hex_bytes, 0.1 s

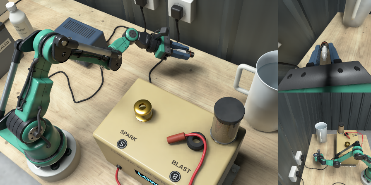R 57 684 610, 87 49 -1, -1 0 -100, 21. Camera 1679, -10 82 57, 99 12 0

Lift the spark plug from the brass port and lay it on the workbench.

75080088480283A7FFFFF
